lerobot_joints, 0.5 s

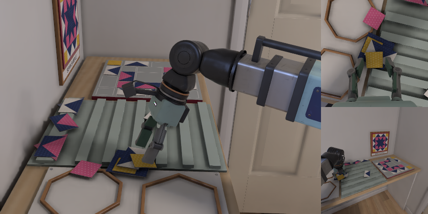R joints -13 95 38 36 16 -77 136, 622 189 52, 23 32 -92, 82 -57 1, 57. Torso joints 546. Base. Camera 141 730 510, 57 -70 -44, -76 -65 4
{"j1.pos": -12.6, "j2.pos": 94.8, "j3.pos": 37.7, "j4.pos": 36.4, "j5.pos": 15.6, "j6.pos": -77.5, "j7.pos": 135.9, "grip.pos": 60, "t1.pos": 546.2, "forward.pos": 0.0, "left.pos": 0.0, "turn_left.pos": 0.0}

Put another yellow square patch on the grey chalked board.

{"j1.pos": -12.1, "j2.pos": 92.3, "j3.pos": 30.4, "j4.pos": 29.1, "j5.pos": 19.9, "j6.pos": -69.7, "j7.pos": 133.1, "grip.pos": 60, "t1.pos": 546.2, "forward.pos": 0.0, "left.pos": 0.0, "turn_left.pos": 0.0}
